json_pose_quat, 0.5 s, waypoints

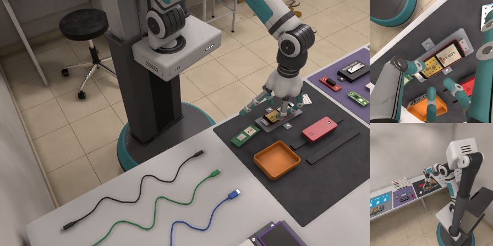R 585 -9 69, 0 0 -100, 98 -20 0, 46, tips 0 -31 146, 113 -36 129, 18 25 147, -18 25 146, -113 -37 129. Base. Camera 884 -683 811, -48 44 -76, 70 71 -3
{"arm": {"position": [0.585, -0.009, 0.069], "rotation": [0.001, -0.775, -0.632, 0.000], "gripper": 0.046, "thumb": [0.000, -0.031, 0.146], "index": [0.113, -0.036, 0.129], "middle": [0.018, 0.025, 0.147], "ring": [-0.018, 0.025, 0.146], "little": [-0.113, -0.037, 0.129]}, "base": [0.000, 0.000, 0.000]}

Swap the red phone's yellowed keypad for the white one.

{"arm": {"position": [0.585, -0.010, 0.040], "rotation": [0.002, -0.778, -0.628, -0.004], "middle": [0.019, 0.025, 0.147]}}
